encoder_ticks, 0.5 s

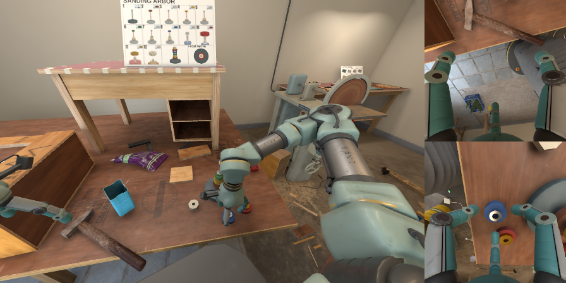R joints 106 50 -117 137 -119 86 -76, 344 -217 803, 0 0 -100, 73 -68 0, 65, tips 0 -41 146, 35 20 147, -35 20 146. L joints 109 56 -85 118 -117 130 -71, 398 269 986, 0 0 -100, 0 -100 0, 142, tips 0 82 147, 71 -41 147, -71 -41 147. Torso joints 245. Base. Head -25 33. Camera 106 -37 1301, 76 -35 -55, -42 -91 0
3253,2615,712,3609,690,3023,1183,65,0,-41,146,35,20,147,-35,20,146,3294,2680,1084,3393,721,3522,1237,142,0,82,147,71,-41,147,-71,-41,147,245,0,0,2048,1764,2424

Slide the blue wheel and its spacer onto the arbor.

3226,2606,679,3602,653,2988,1209,49,0,-35,146,29,17,147,-30,17,146,3297,2680,1084,3391,722,3525,1235,142,0,82,147,71,-41,147,-71,-41,147,243,0,0,2048,1764,2424
